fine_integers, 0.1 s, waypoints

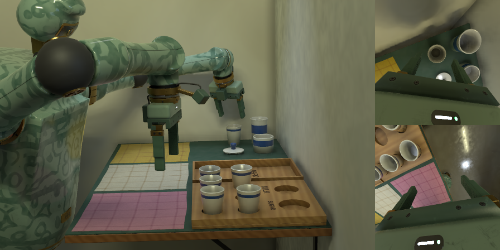R 457 -106 168, 0 0 -100, 0 -100 0, 110. L 498 654 114, 13 32 -94, 93 -37 0, 74. Base. Camera 734 -1165 467, -21 96 -21, 98 20 -4
45695,-10556,16751,31412,4,-22,11000,49831,65416,11397,-24075,-16355,-4358,7424,0,0,0

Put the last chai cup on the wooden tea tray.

45675,-10584,16734,31413,4,-14,11000,50180,66304,8690,-24122,-16333,-4344,7424,38,8,-3
